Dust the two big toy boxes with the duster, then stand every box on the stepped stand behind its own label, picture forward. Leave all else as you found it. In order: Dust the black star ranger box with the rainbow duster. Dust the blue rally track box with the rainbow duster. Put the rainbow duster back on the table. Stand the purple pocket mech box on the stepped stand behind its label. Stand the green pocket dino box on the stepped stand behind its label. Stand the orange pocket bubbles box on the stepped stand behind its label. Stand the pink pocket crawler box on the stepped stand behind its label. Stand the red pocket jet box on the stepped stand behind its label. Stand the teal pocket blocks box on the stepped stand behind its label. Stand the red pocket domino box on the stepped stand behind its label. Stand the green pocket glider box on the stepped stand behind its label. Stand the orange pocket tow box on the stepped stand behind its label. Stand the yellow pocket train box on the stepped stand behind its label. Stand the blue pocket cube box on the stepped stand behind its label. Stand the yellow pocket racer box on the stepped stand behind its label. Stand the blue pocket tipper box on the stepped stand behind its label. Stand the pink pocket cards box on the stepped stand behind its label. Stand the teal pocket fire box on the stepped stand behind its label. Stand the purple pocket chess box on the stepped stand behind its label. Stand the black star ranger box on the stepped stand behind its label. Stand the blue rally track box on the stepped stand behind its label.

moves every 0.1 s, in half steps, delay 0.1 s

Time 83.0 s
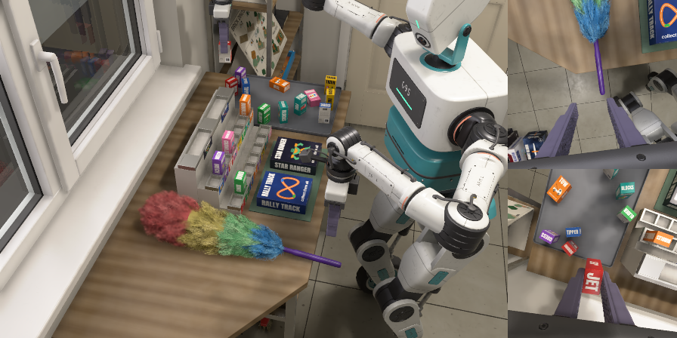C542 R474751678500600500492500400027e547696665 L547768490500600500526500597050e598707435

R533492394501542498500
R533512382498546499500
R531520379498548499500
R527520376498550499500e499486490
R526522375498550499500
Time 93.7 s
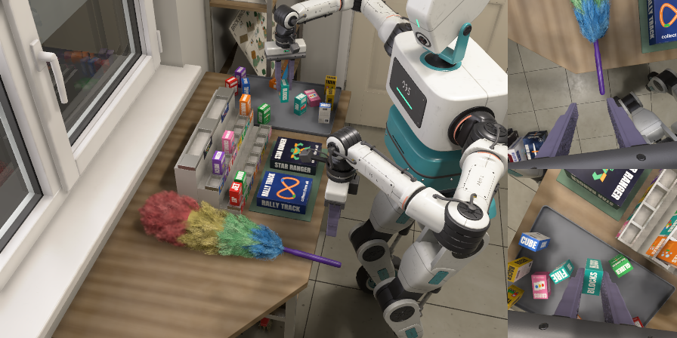C542 R524780658500600500401500484027e588715697 L547768490500600500526500597050e598707435

R486440461500438500500
R481432454500426500500
R476430451500420500500
R472434453500418500500e450462475
R464440455498418499500e449454469
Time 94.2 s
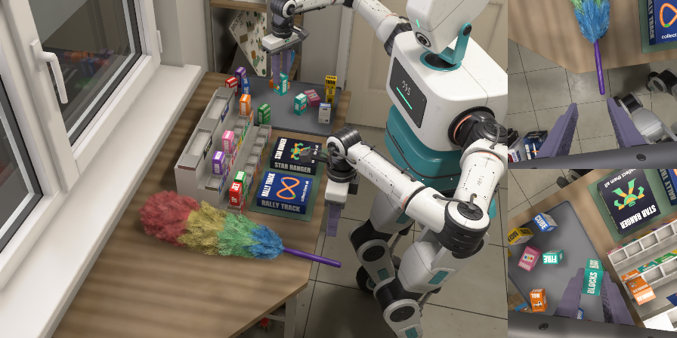C542 R519764648500600500427500432027e578709693 L547768490500600500526500597050e598707435

R457446455498418499500
R450456456500418500500
R443466459500418500500
R432474462500418500500
R427484463499416502500
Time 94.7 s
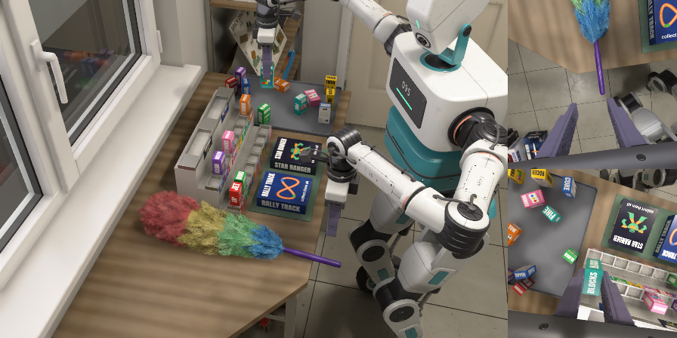C542 R507750636501600500497500400027e563698682 L547768490500600500526500597050e598707435

R426504468499416502500
R434526474499418502500
R453550486499418502500e471512474
R470570491499418502500e486518489
R486584496499418502500
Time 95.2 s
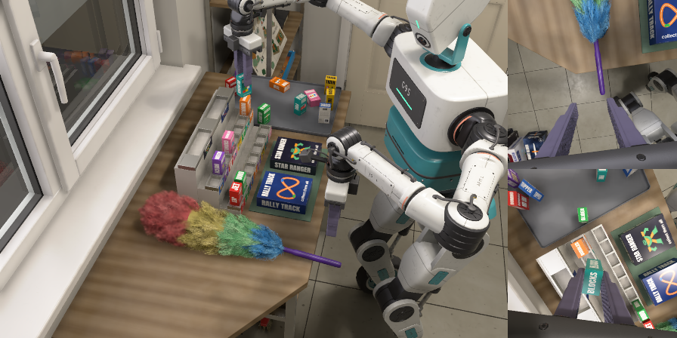C542 R490752628501600500562499422027e550697670 L547768490500600500526500597050e598707435

R494590499499424502500
R499576502499450502500
R502554501499476502500
R500526500
R500508500500498500500
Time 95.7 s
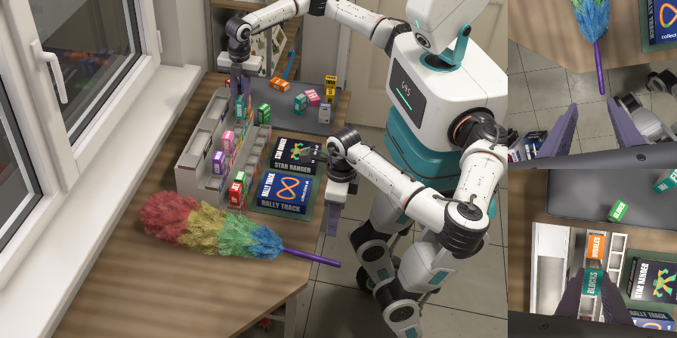C542 R487775627500600500596500474027e549704670 L547768490500600500526500597050e598707435

hold
hold
R500506500
R500514500
R500518500
